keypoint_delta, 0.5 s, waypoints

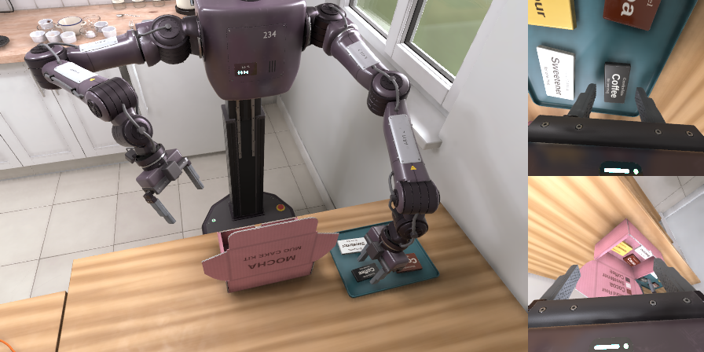R -184 634 512, 44 87 -21, 44 0 90, 110. L 298 817 431, -23 97 -7, 31 0 -95, 58. Base. Camera 849, 1 73 69, 100 -2 0

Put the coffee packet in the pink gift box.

R500500500500500500500500500 L500513500492499524508500474 B500500500
